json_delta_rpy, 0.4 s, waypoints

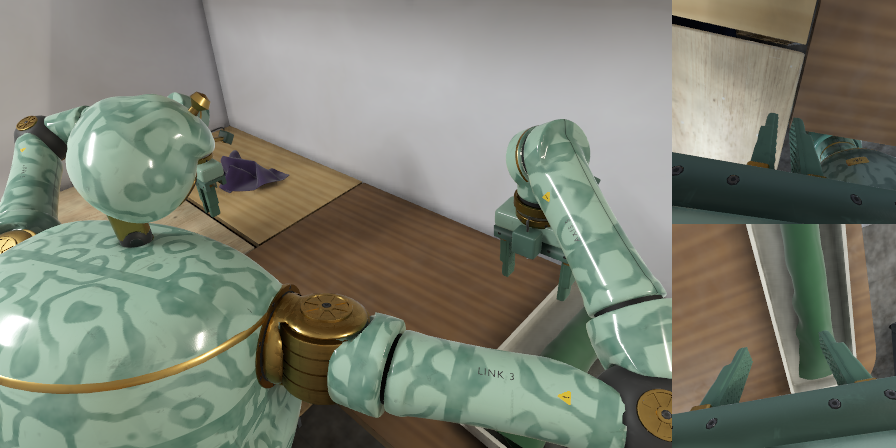R 340 -487 178, 4 -14 -99, -49 -86 10, 74. L 433 150 141, 0 0 -100, -46 -89 0, 14. Base. Camera -180 -376 631, 75 29 -59, 32 -94 -6

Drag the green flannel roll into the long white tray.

{"done": true}
